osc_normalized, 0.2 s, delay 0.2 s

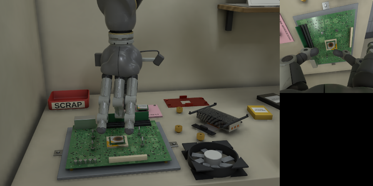R 607 145 100, 0 0 -100, -46 89 0, 42, tips 0 -35 161, 30 124 157, 0 30 160, -30 124 157. Base. Camera 202 707 398, 50 -80 -34, -85 -53 0

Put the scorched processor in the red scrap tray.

[-0.002, 0.024, -0.128, -0.009, 0.001, 0.046, 0.46, 0.000, 0.009, -0.007, 0.000, 0.000, 0.000, 0.000, 0.000, 0.000, 0.000, 0.000, 0.000, 0.000, 0.000, 0.000]
